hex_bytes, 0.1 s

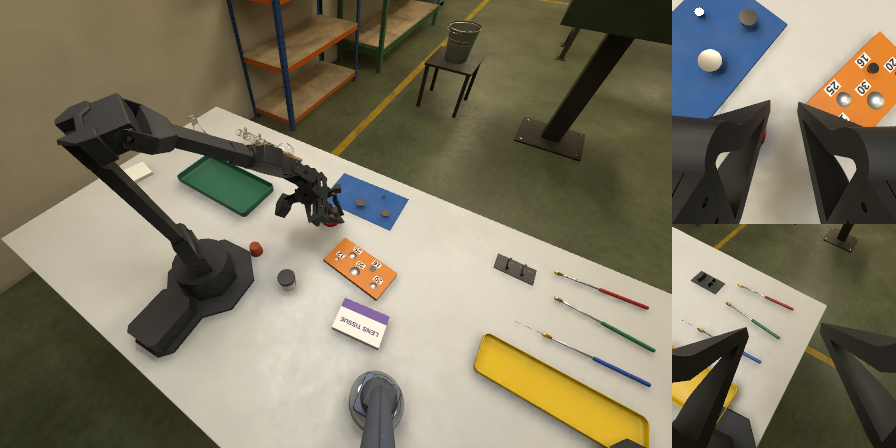R 672 438 94, 10 69 72, 99 -13 -2, 66. L 9 593 479, 55 84 0, 5 -3 -100, 25. Camera 661, 0 79 61, 100 0 0

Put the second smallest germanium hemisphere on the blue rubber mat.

80080080080080080000088990283E7A080F8BA9F9
